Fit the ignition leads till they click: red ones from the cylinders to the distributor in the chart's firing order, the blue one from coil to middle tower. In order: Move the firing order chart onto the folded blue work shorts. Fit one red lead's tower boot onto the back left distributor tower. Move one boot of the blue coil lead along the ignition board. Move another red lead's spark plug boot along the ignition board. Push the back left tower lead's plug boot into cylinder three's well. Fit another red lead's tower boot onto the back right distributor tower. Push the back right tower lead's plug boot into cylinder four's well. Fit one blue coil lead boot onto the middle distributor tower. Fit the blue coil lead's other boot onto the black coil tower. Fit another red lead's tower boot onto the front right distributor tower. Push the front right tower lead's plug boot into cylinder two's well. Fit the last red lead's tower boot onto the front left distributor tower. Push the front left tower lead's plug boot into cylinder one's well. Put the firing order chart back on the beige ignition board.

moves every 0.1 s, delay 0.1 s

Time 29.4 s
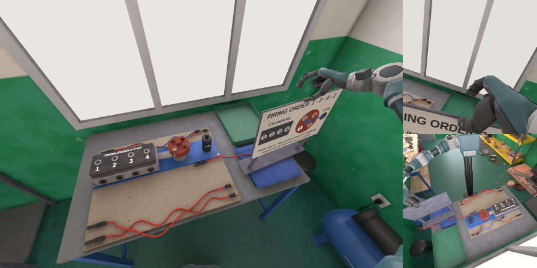C548 R600586386451584524480463591058t517504623i523577625m506576625r490541563l478540556e611568274

R512473487t499509501r500500502
R521478479t499511501r500500502l500500502
R527484474t499509500
R524489477l501500501e506493489
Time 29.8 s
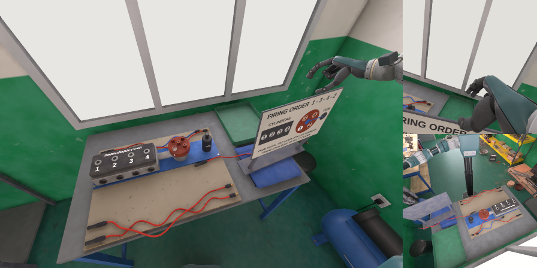C548 R606576381451584524480463591052t516511624i524578626m506577625r490540565l478539558e613565272

R516493483l501500501e504493493
R507496491
hold
hold
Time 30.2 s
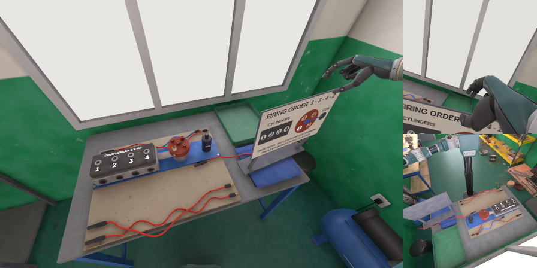C548 R613574375451584524480462591047t515515624i524578626m506577625r490540566l479539560e615563268

hold
hold
hold
hold
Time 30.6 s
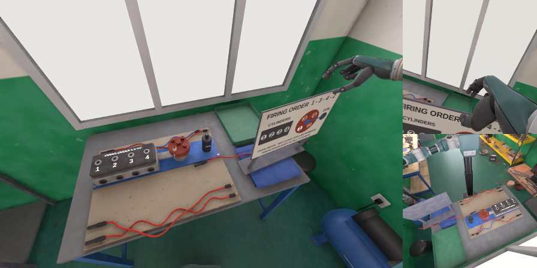C548 R614574375451584524480463591047t515515624i524578626m506577625r490540566l479539560e616563267

R499500498
hold
hold
hold
B502502504
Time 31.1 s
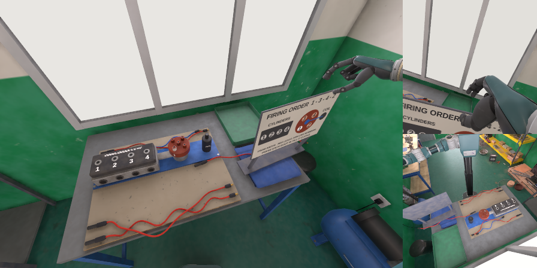C548 R614574374451584524480463591047t515515624i524578626m506577625r490540566l479539560e616563267

B508508514
B517517529
B526527545
B532534559
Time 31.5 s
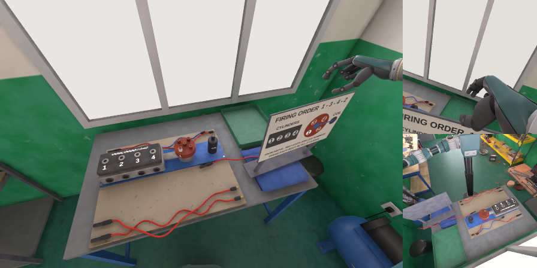C547 R613574375450583524480462590047t515515624i524578626m506577625r490540566l479539560e616563267

B537540568
B540543573
B541545574
B539543572
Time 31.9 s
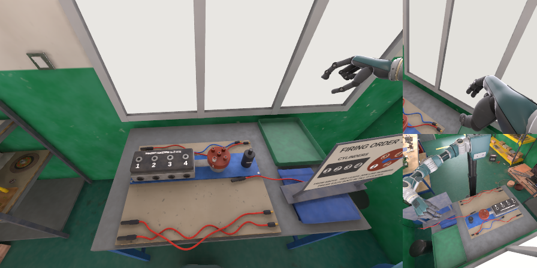C548 R613574375451584524480463591047t515515624i524578626m506577625r490540566l479539560e619563262

B535540566
B531534558
B525527546
B517518531
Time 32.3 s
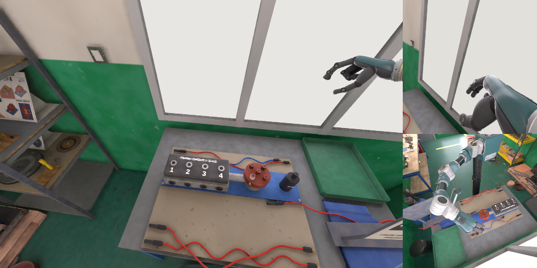C548 R614574374451584524480463591047t515515624i524578626m506577625r490540566l479539560e619563262

R501499497500501500500 B508508515
hold
hold
hold
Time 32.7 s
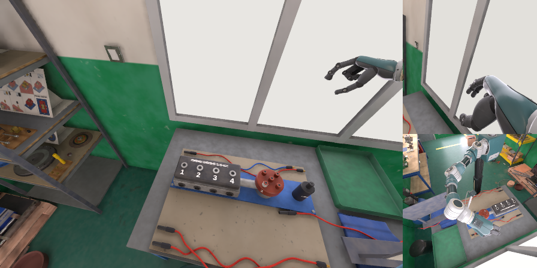C548 R615574373451584524481463591047t515515624i524578626m506577625r490540566l479539560e617563266

hold
hold
hold
hold
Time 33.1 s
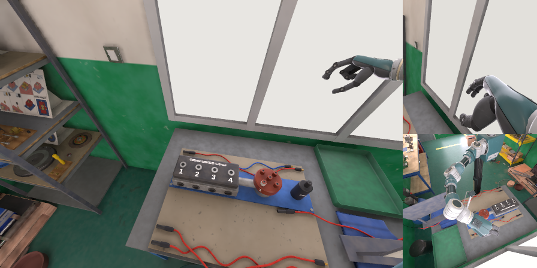C548 R613574375451584524481463591047t515515624i524578626m506577625r490540566l479539560e616563267

hold
hold
hold
R497500499
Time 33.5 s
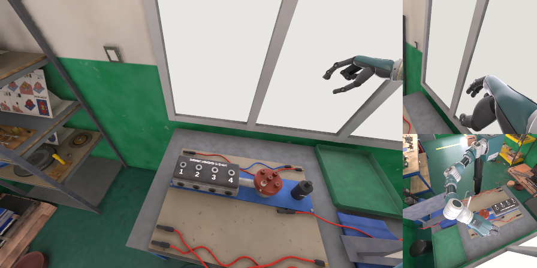C548 R614574374451584524481463591047t515515624i524578626m506577625r490540566l479539560e616563267

R497504499e498506503
R498510498e499511504
R499517498e498519503
R499523498e499522502
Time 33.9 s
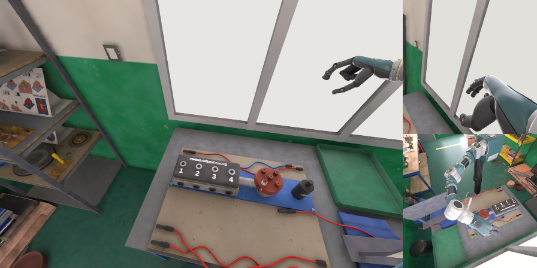C548 R614574375451584524481463591047t515515624i524578626m506577625r490540566l479539560e616562267

R498526498e499523502
R498522498e499522502
R498521498e499522504
R498520498e499522503
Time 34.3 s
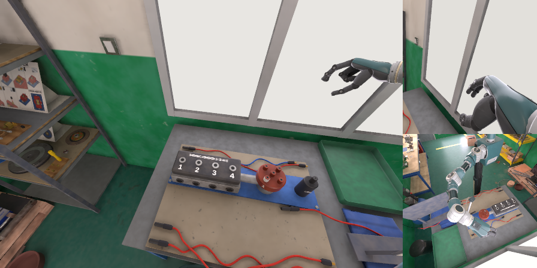C548 R614575375451584524481463591047t515515624i524578626m506577625r490540566l479539560e616562267

R499522498e499523503
R499522499e498524504
R498522499e498524504
R498522499e498523503
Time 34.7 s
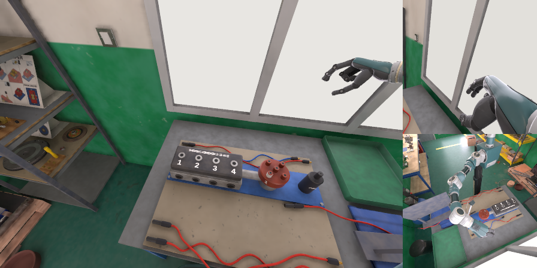C548 R614575375451584524481463591047t515515624i524578626m506577625r490540566l479539560e616562267

R498520498e499522503
R499519498e499522503
R499515498e498521504
R498509498e499512504
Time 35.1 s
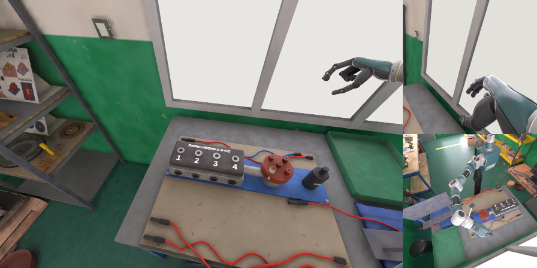C548 R614574375451584524481463591047t515515624i524578626m506577625r490540566l479539560e616563267

Re499504503
R498499498
hold
hold
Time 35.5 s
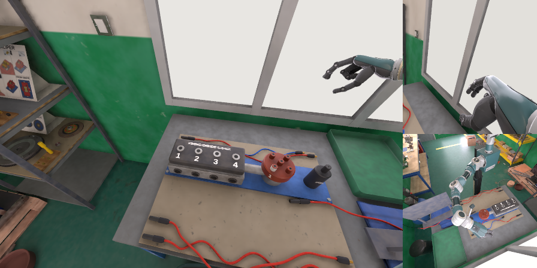C548 R614574375451584524481463591047t515515624i524578626m506577625r490540566l479539560e616563267

hold
R499510499499502498500t500505500i500494500m500495500
R499521499498504495500
R499534498496505492500i500494500m500495500
R498543499495507490500t500503500i500497500m500496500
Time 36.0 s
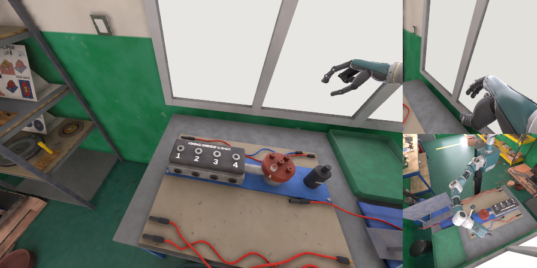C548 R614578375455586524482465592039t515519624i524573626m506574625r490540566l479539560e617564266

R498550499495508489500t500503500
R498551499495508489500t500499500i500499500m501500500
R500551499495509488500t500504499i500497499m500498499r500500499l500500499
R501550498495509488500t500501500i500499500m501500500r499500500l500499500
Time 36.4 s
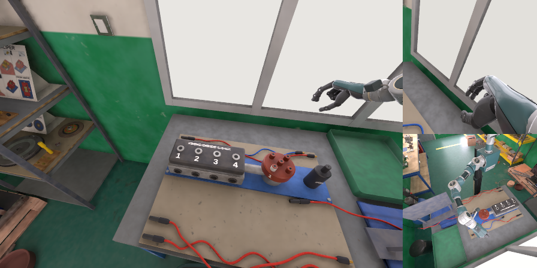C548 R615599375470593521487475596034t515522624i524570626m506570625r490540566l479539560e618567261

R503549496495508488500t500502500i500499500m500499500
R505547494495508489500t500505500i500498500m500497500r500500498l500500499e499505500
R506542493495507490500t500501500i500501500m500501500r501500500l500501500e499503502
R507535492496507491500m500501500
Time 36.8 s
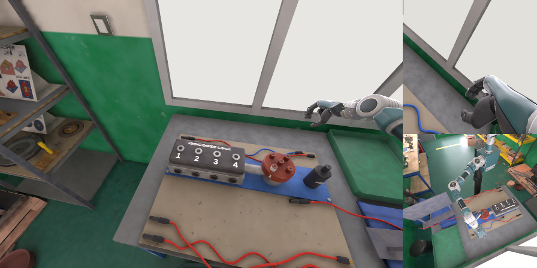C548 R617620373489598516496484599029t515524624i524568625m506569625r490540566l479539559e618569260

R508531492496506491500r500500501l500500501
R509531490496506492500
R511530490496506492500
R512530488496506492500
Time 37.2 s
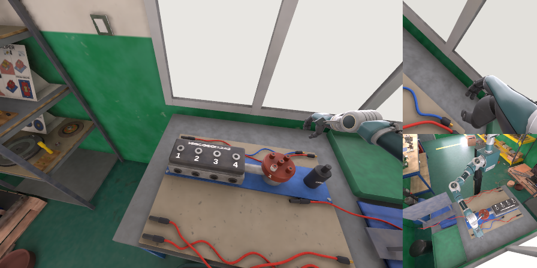C548 R622634370502599510504490599030t515524624i524570625m507570625r490540566l478539560e618571260

R513528488497505492500
R513528487497505492500
R513528487496506492500
R513528488496506492500
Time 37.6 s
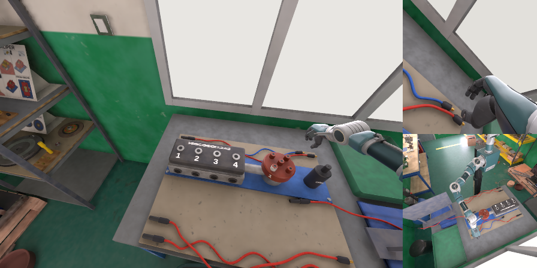C548 R628647365514599504511495599030t515524624i524570625m507570625r490540566l478539560e617573260

R511523490497505493500
R508517491498503495500
R504509495499502497500
hold
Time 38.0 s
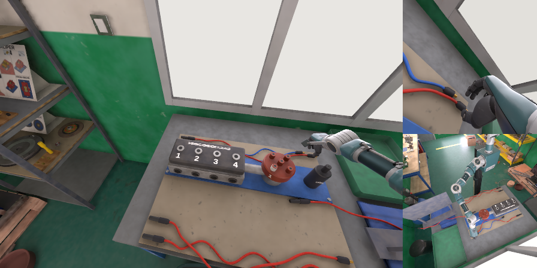C548 R634657361523597498517498598031t515524624i524570625m507570625r490540566l478539560e616577261

hold
hold
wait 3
R499499500
hold
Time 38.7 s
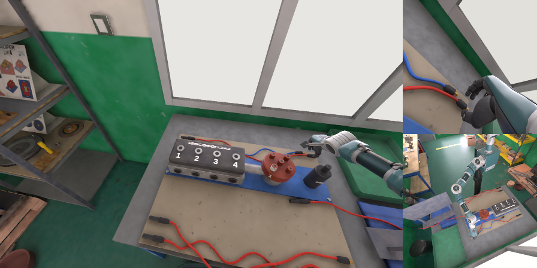C548 R634658361524597497518498598031t515524624i524570625m507570625r490540566l478539560e616577262

hold
hold
R499504499500499499500
R500509499500499498500
R500512499
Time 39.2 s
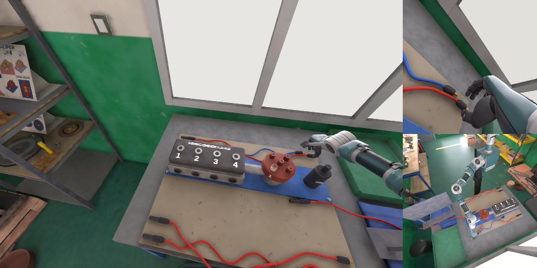C548 R634659361524597497518498598031t515524624i524570625m507570625r490540566l478539560e615578262

R500511499
R499510499
R499509499
hold
